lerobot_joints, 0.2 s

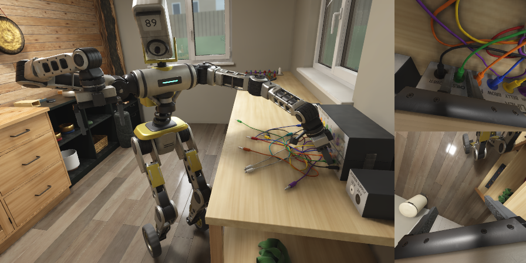R joints -6 108 26 121 -64 97 -142, 314 -344 260, 0 0 -100, 0 100 0, 110. L joints 80 29 -92 41 64 -66 67, 666 373 42, 33 33 -88, -72 70 -1, 28. Torso joints 354. Base. Camera 1064 -433 507, -80 47 -38, 53 85 -6
{"right_j1.pos": -5.7, "right_j2.pos": 107.7, "right_j3.pos": 26.1, "right_j4.pos": 121.0, "right_j5.pos": -64.5, "right_j6.pos": 97.2, "right_j7.pos": -142.3, "right_grip.pos": 100, "left_j1.pos": 80.3, "left_j2.pos": 28.7, "left_j3.pos": -92.4, "left_j4.pos": 41.3, "left_j5.pos": 63.8, "left_j6.pos": -65.5, "left_j7.pos": 66.9, "left_grip.pos": 26, "t1.pos": 353.9, "forward.pos": 0.0, "left.pos": 0.0, "turn_left.pos": 0.0}

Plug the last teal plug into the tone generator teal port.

{"right_j1.pos": -5.7, "right_j2.pos": 107.7, "right_j3.pos": 26.1, "right_j4.pos": 121.1, "right_j5.pos": -64.5, "right_j6.pos": 97.2, "right_j7.pos": -142.3, "right_grip.pos": 100, "left_j1.pos": 80.5, "left_j2.pos": 29.1, "left_j3.pos": -92.4, "left_j4.pos": 42.3, "left_j5.pos": 63.6, "left_j6.pos": -65.9, "left_j7.pos": 67.4, "left_grip.pos": 26, "t1.pos": 353.9, "forward.pos": 0.2, "left.pos": 0.1, "turn_left.pos": 0.0}
